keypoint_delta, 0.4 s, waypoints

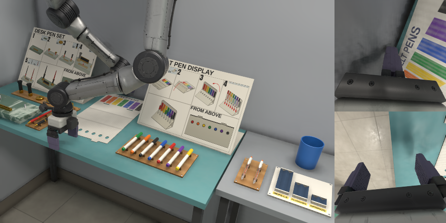R -324 643 969, -2 100 -5, 37 5 93, 94. L -135 644 1444, 21 82 53, -30 57 -76, 0. Base. Camera 689, 3 46 89, 100 -7 0

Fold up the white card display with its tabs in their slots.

R500500500 L500511503
